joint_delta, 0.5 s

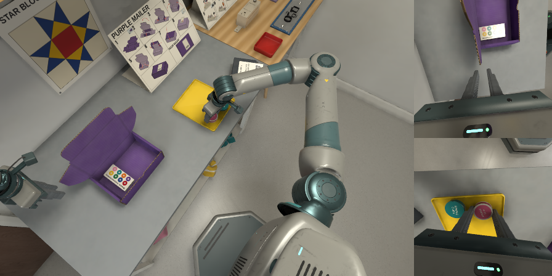R joints 93 69 -97 122 -101 81 -119, 537 -381 19, 20 -2 -98, 10 99 0, 55. L joints 121 29 -125 75 -55 77 -51, 708 226 172, 1 -11 -99, -100 -7 0, 24. Torso joints 594. Base. Camera 249 42 911, 24 -33 -91, -79 -62 1

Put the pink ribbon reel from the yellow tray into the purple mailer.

R562494547493576575488491 B500500500
